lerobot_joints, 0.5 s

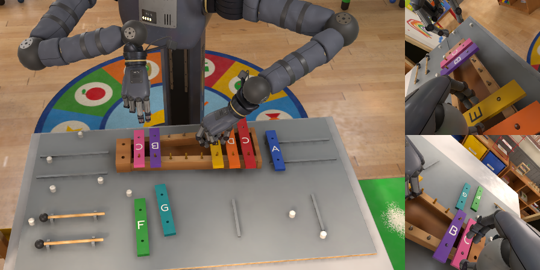R joints 72 14 -75 122 43 -100 75, 421 59 140, 0 0 -100, 94 34 1, 35, tips 15 22 124, 24 72 125, 7 71 125, -10 41 66, -21 39 59. L joints 86 82 -101 122 103 -46 -38, 402 264 65, 0 1 -100, -36 93 1, 32, tips 14 -25 124, 23 -72 126, 6 -72 126, -10 -42 56, -22 -42 51. Torso joints 634. Camera 1389 499 1104, -68 -19 -71, -28 96 1
{"right_j1.pos": 72.5, "right_j2.pos": 13.6, "right_j3.pos": -75.4, "right_j4.pos": 121.6, "right_j5.pos": 42.6, "right_j6.pos": -100.4, "right_j7.pos": 74.9, "right_grip.pos": 36, "right_thumb_x.pos": 14.9, "right_thumb_y.pos": 21.8, "right_thumb_z.pos": 124.2, "right_index_x.pos": 23.8, "right_index_y.pos": 71.6, "right_index_z.pos": 124.9, "right_middle_x.pos": 6.8, "right_middle_y.pos": 71.4, "right_middle_z.pos": 125.3, "right_ring_x.pos": -9.6, "right_ring_y.pos": 40.5, "right_ring_z.pos": 66.1, "right_little_x.pos": -21.1, "right_little_y.pos": 39.1, "right_little_z.pos": 59.2, "left_j1.pos": 86.2, "left_j2.pos": 81.7, "left_j3.pos": -101.1, "left_j4.pos": 122.0, "left_j5.pos": 103.3, "left_j6.pos": -46.3, "left_j7.pos": -38.3, "left_grip.pos": 34, "left_thumb_x.pos": 14.3, "left_thumb_y.pos": -24.6, "left_thumb_z.pos": 123.6, "left_index_x.pos": 23.5, "left_index_y.pos": -72.4, "left_index_z.pos": 125.7, "left_middle_x.pos": 6.1, "left_middle_y.pos": -71.6, "left_middle_z.pos": 125.7, "left_ring_x.pos": -9.8, "left_ring_y.pos": -41.7, "left_ring_z.pos": 56.3, "left_little_x.pos": -21.7, "left_little_y.pos": -41.6, "left_little_z.pos": 51.4, "t1.pos": 633.9}

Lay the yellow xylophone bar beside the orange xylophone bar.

{"right_j1.pos": 72.5, "right_j2.pos": 13.6, "right_j3.pos": -75.4, "right_j4.pos": 121.5, "right_j5.pos": 42.6, "right_j6.pos": -100.3, "right_j7.pos": 74.8, "right_grip.pos": 36, "right_thumb_x.pos": 14.7, "right_thumb_y.pos": 21.9, "right_thumb_z.pos": 124.2, "right_index_x.pos": 23.8, "right_index_y.pos": 71.6, "right_index_z.pos": 124.9, "right_middle_x.pos": 6.8, "right_middle_y.pos": 71.4, "right_middle_z.pos": 125.3, "right_ring_x.pos": -9.6, "right_ring_y.pos": 40.5, "right_ring_z.pos": 65.8, "right_little_x.pos": -21.8, "right_little_y.pos": 39.4, "right_little_z.pos": 58.4, "left_j1.pos": 89.9, "left_j2.pos": 83.0, "left_j3.pos": -96.5, "left_j4.pos": 123.4, "left_j5.pos": 106.5, "left_j6.pos": -52.9, "left_j7.pos": -35.9, "left_grip.pos": 39, "left_thumb_x.pos": 14.3, "left_thumb_y.pos": -20.9, "left_thumb_z.pos": 124.3, "left_index_x.pos": 23.5, "left_index_y.pos": -72.5, "left_index_z.pos": 125.7, "left_middle_x.pos": 6.1, "left_middle_y.pos": -71.7, "left_middle_z.pos": 125.7, "left_ring_x.pos": -9.8, "left_ring_y.pos": -41.7, "left_ring_z.pos": 60.3, "left_little_x.pos": -21.7, "left_little_y.pos": -40.6, "left_little_z.pos": 52.4, "t1.pos": 633.9}
